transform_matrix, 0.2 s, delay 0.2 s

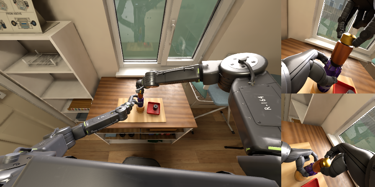R 536 40 266, -1 -2 -100, 83 55 -2, 27, tips 13 19 105, 20 58 105, 5 59 105, -9 36 47, -18 35 43. L 537 47 162, 41 -77 -50, -88 -47 0, 40, tips 13 -11 104, 20 -63 106, 6 -63 105, -9 -36 47, -18 -35 42. Base. Head 5 52. Camera 129 7 762, 61 5 -79, 8 -100 0
right matrix: -0.552 0.834 -0.007 0.536 0.834 0.552 -0.017 0.040 -0.010 -0.015 -1.000 0.266; gripper: 0.027; thumb: 0.013 0.019 0.105; index: 0.020 0.058 0.105; middle: 0.005 0.059 0.105; ring: -0.009 0.036 0.047; little: -0.018 0.035 0.043
left matrix: 0.231 -0.884 0.406 0.537 -0.441 -0.468 -0.766 0.047 0.867 -0.002 -0.498 0.162; gripper: 0.040; thumb: 0.013 -0.011 0.104; index: 0.020 -0.063 0.106; middle: 0.006 -0.063 0.105; ring: -0.009 -0.036 0.047; little: -0.018 -0.035 0.042
base: 0.000 0.000 0.000
head: 0.080 0.906

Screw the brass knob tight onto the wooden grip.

right matrix: -0.967 0.256 0.004 0.538 0.255 0.967 -0.009 0.040 -0.006 -0.008 -1.000 0.267; gripper: 0.037; thumb: 0.012 0.014 0.105; index: 0.020 0.064 0.105; middle: 0.005 0.064 0.105; ring: -0.009 0.034 0.052; little: -0.018 0.033 0.047
left matrix: 0.232 -0.884 0.405 0.537 -0.440 -0.467 -0.767 0.046 0.867 -0.001 -0.497 0.162; gripper: 0.026; thumb: 0.016 -0.043 0.096; index: 0.018 -0.048 0.102; middle: 0.006 -0.049 0.101; ring: -0.009 -0.036 0.046
